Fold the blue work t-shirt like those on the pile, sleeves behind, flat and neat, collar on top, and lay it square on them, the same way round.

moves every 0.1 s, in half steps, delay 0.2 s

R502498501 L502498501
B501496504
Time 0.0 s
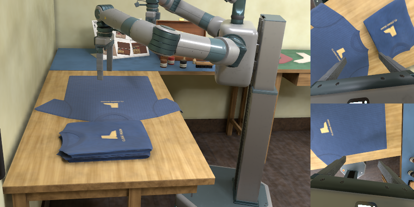C521 R498607758500600500517500598128e532560834 L449620639500600501483501401128e511566582

B504486514
R503500504 B508472527
L503496508 B512459539
B516450548
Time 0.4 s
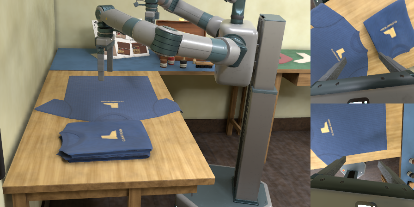C521 R497607758500600501515499599128e529560835 L450620637500600501486501401128e513566582

B518445554
B518444555
B517446553
B516452547
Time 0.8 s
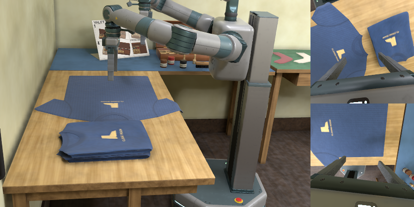C521 R486607764500600500500500600128e509560843 L459620638500600500500500400128e527565590

B512462539
B508474527
B504487513
hold
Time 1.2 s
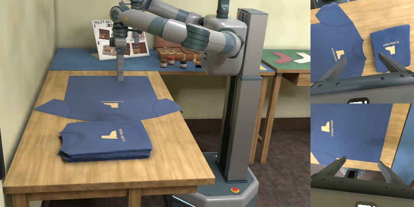C521 R476607766500600500486500599128e487560847 L466620637500600500514500401128e542566600

hold
hold
hold
hold
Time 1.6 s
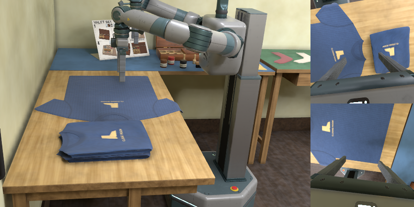C521 R476607765500600500485500599128e483560847 L467620636500600501515501401128e544566602

hold
hold
hold
hold
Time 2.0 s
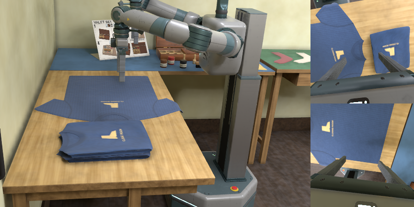C521 R475607765500600500485500599128e483560847 L467620637500600501515501401128e544566602

hold
R505500498498502499500
R511502492495504496500
R518506484491506491500
R526508477487508485500e496516503
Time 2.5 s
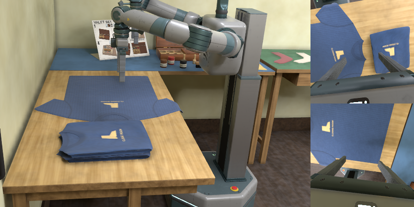C521 R476607765500600500485500599128e483560847 L467620636500600501515501401128e544566602

R532510469482510481500e496522505
R540508461480514477500e497522507
R546506453476518471500e496528509
R552502445471522467500e497530512
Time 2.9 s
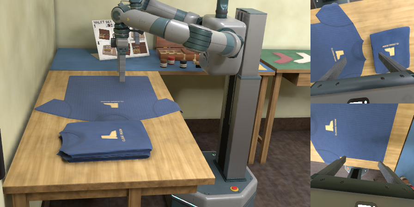C521 R479608762507600494490507599128e483562848 L467620636500600501515501401128e544566602

R557496438469526461500e496538514
R560488433468530454500e496540514
R562478428466534449500e496546514
R560464424465538442500e498546514
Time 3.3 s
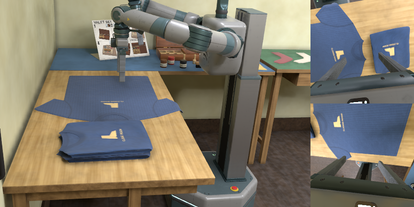C521 R487609753522595478503521598128e482566849 L467620636500600501515501401128e544566602

R554450422466542436500e499548517
R546436420467546429500e499554517
R534422421467548423500e500560520
R518412423469552415500e501562521
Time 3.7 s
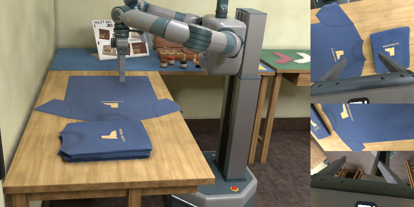C521 R496605741542579456531533589128e482573852 L467620636500600501515501401128e544566602

R496400428470554409500e503566521
R470394436471558401500e507564523
R442392444475560393500e509568524
R412396457477560388500e511570525
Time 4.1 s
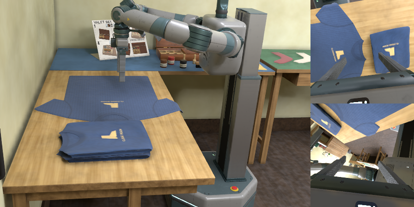C521 R500592728555547431567524570128e482581855 L467620636500600501515501401128e544565602

R384406470480560382500e513570524
R355424485480560378500e515570525 Le494500504
R332448501482558373500e517568525
R311480518482558368500e520572527
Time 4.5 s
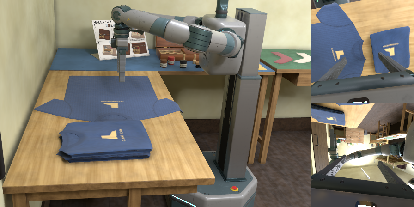C521 R488575719544506410589482542128e484591859 L467620636500600501515501401128e544565602

R295514533484558364500
R289550550485558363500
R291588566486558363500
R297622580485558365500
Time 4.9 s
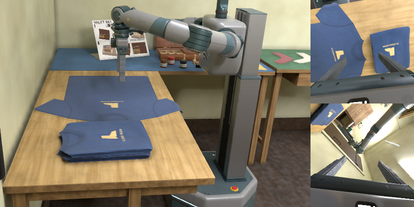C521 R460569720506479402564426520128e487600863 L467620636500600501515501401128e544566602

R310650590486560368500
R326670598488560373500e517548510
R347680601494560380500e509536500
R368680599499558389500e499524488
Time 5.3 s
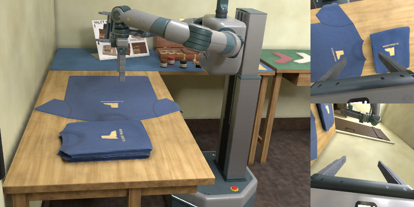C521 R426586731460485409501401516128e491609867 L467620636500600501515501401128e544565602

R389668592507554400500e487508476
R408648583515550410500e477494465
R429626573524540421500e465476453
R450604565531532428500e460460448
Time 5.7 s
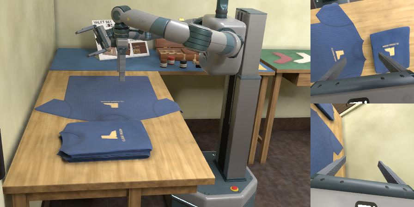C521 R402614747434518427448419527128e492614867 L467620637500600501515501401128e544565602

R470586559538520438500e457446445
R491568558543510445500
R509554561548502449500
R522542566549496452500e466426449
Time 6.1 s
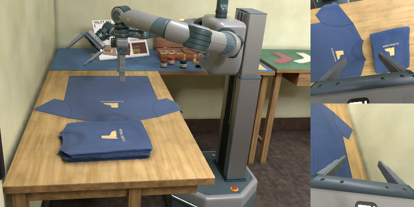C521 R392634758437555446424442529128e487609861 L467620636500600501515501401128e544566602

R533530571549492457500e471426453
R540518576547488460500e478428461
R545506578544486463500e481434465
R547494579541486464500e486436465
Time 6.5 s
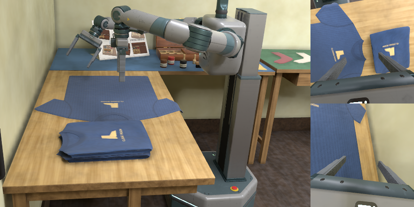C521 R394642768456582464410458515128e482598854 L467620636500600501515501401128e544565602

R546486577536486466500e488440468
R546480572532486469500e491446472
R544474567527486471500e494450475
R541470559523488475500e495454478
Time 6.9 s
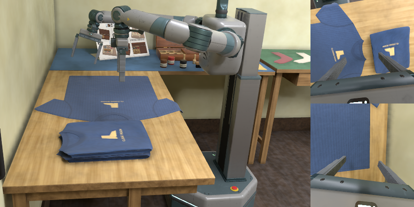C521 R400643780476595482403475500128e480587850 L467620636500600501515501401128e544565602

R535470552519490478500e497458479
R531472543516492481500e497464479
R525474536512494484500
R522480528508496488500
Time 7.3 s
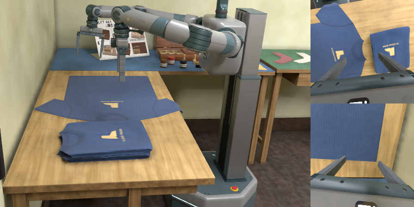C521 R407639790491599494401491490128e479579847 L467620636500600501515501401128e544566602

R518484519506496492500
R512490512
hold
hold
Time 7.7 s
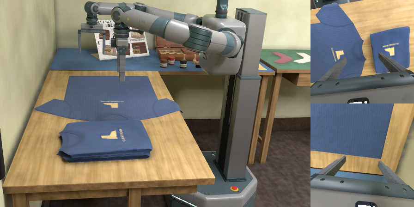C521 R410635795499600499401499487128e479575846 L467620636500600501515501401128e544565602

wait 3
R504498502
R504496502
hold
hold
R504498502
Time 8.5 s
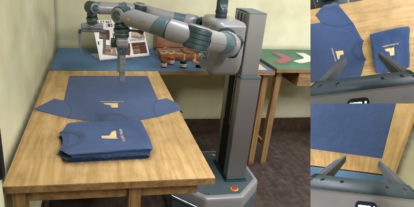C521 R411635795500600500401500486128e479575846 L467620636500600501515501401128e544565602

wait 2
L496498503500506500500
R501498503500500500493 L492498503500512500493
R499500502 L482500505500520500500
R497502501500500500487 L476502504500526500495
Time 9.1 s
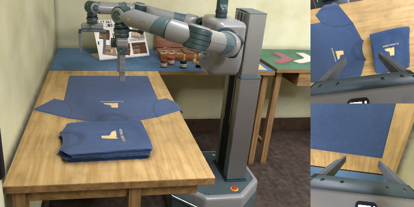C521 R411634795500600500401500486128e479575846 L466620636500600501515501401128e544565602

R495504502 L469504505500534500500
R495506502500500500481 L462508506500540500494
R493508501 L459512507499544502500
R493510501500500500494 L457516507499546502493
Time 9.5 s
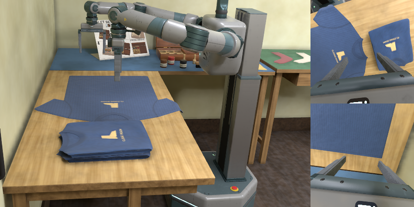C521 R410635795500600500401500486128e479575846 L463621637500600501501501400116e540566604

R493512501 L457520507499548502500
R495514502500500500494 L457522507500548500494
R495518502 L457524507499548502500
R493520501500500500494 L457528507499546502494e460512530
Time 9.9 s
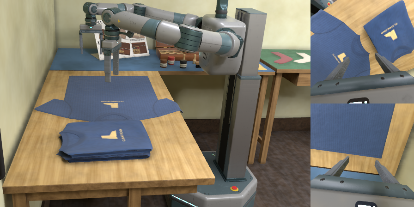C521 R409637795500600500401500486102e479576845 L456623638500600501476501403103e535568607

R493524501 L457532507499546502500e460514530
R493526501499500502493 L457536507499546502494e459514532
R493528501 L457540507500546500500
R493530501500500500494 L458542505500546500493
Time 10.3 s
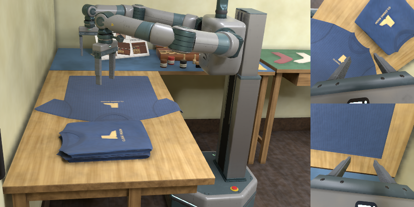C521 R407640796500600500401500486090e478578843 L448628638500600501451501413091e529570611

R493530501 L458544505499548502500
R493532501500500500494 L458546505499548502494
R493534501 L456548504499548502500
R493536501499500502496e493520486 L457550507499546502496
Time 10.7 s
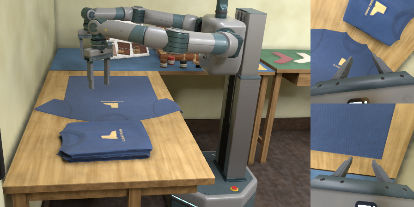C521 R406645796500600500401500486077e477581842 L441635639501600501430501428078e523573616

R493540501e492518483 L457558507499546502500
R493548501500500500496 L457568507499546502496
R493560501 L458586505499546502500
R493570501 L461600504500546500500
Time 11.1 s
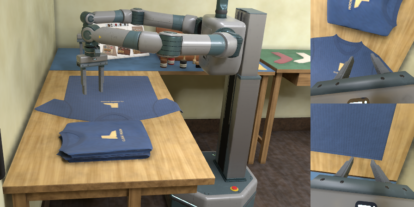C521 R404651796500600500401500486067e477583841 L434643640500600500414500449068e517578621

R493572501 L465602504500540500500e460560548
R494566499500500500496 L470594504499536502496e466552544
R496552500 L477576502499528502500
R500540500 L484558501499520502500
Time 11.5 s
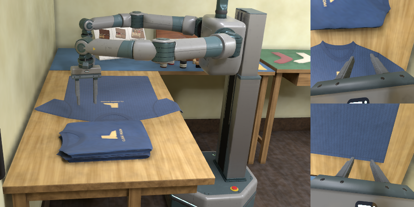C521 R403662796501600500401501486063e476589839 L427658640501600501404501472064e511586627

R500522500 L493534501499512502500
R502510501 L497516501
hold
hold
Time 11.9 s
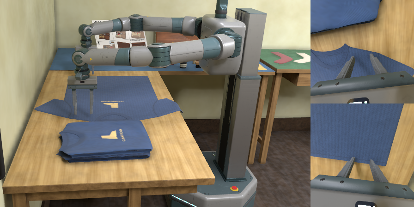C521 R402669796501600500401501486059e476593838 L423669641500600500401500485060e508592631

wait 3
L504496502
L505496503
hold
hold
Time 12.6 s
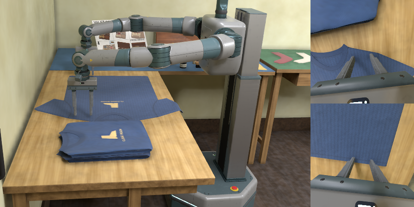C521 R402670796501600500401501486059e476594838 L423670641500600500401500486060e508593632

hold
R503508499 L503506499
R503518499 L503516499
R504526497 L503526499
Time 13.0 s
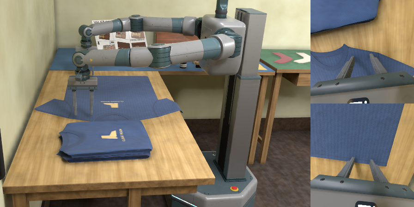C521 R402670796501600500401501486059e476594838 L423670641500600500401500486060e508592631

R504526497 L502528501
R504518497 L504520502
R503510499
hold
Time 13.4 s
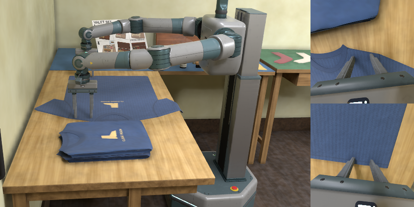C521 R402674795501600500401501486059e476596837 L423674641500600500401500486060e508594632

R503508499500500500500
hold
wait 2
R503508499500500500493 L502504501500500500493
hold
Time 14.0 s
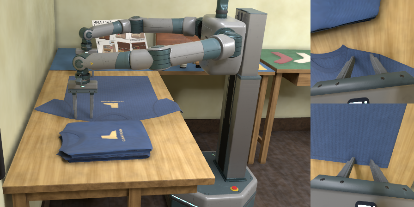C521 R402674795500600500401500486059e476596837 L424674641500600500401500486060e508595632

R503506499500500500490 L502502501500500500492
hold
R504504500500500500493 L503502499500500500493
hold
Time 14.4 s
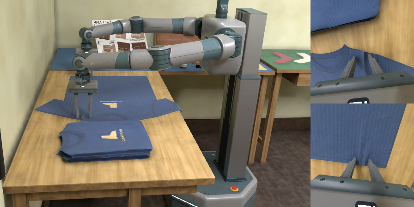C521 R402674795500600500401500486046e476596837 L424674641500600500401500486046e508595632

R504504502498500499497
R502506501498500499490
R502506501500500500495 L503502499500500500493
R502506501500500500500
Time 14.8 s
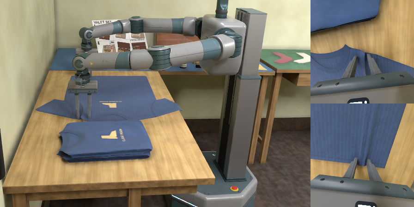C521 R402674795500600500401500486029e476596837 L424674641500600500401500486039e508595632

R504506502500500500493 L502502501500500500493
hold
hold
hold
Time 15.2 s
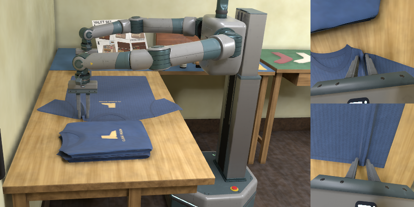C521 R402674795500600500401500486025e476596837 L424674641500600500401500487026e508595632

R502506501500500500493 L503502499500500500492
hold
R502506501500500500493 L503502499500498500493
hold
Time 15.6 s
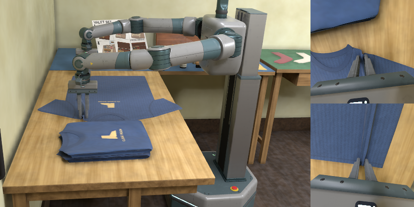C521 R402674795500600500401500486018e476596837 L424674641500600500401500487018e508595632

R504506502500500500494 L502502501500500500494
R504506502500500500494 L502502501500500500494
hold
hold
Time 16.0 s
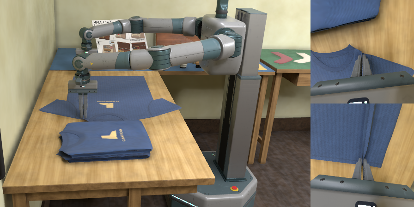C521 R402674795500600500401500486006e476596837 L423674641500600501401500486005e508595632

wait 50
R504502502 L503500499
R504496502e497492488 L503494499e494492508
R504486502e494480484 L503482499e492482507
R502472501e496470485 L503468499e493470510
R504456502e497460488 L504454500e493460510
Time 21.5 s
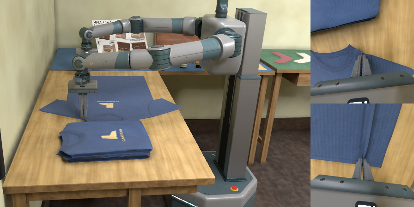C521 R402674795500600500401500486006e476596838 L423674641500600501401500486004e508595632

R504442502e497450488 L504442502e493450510
R504432502e497442488 L504432502e492440512
R504424502e497436488 L502424501e493436510
R502422501e497434488 L502422501e493434510
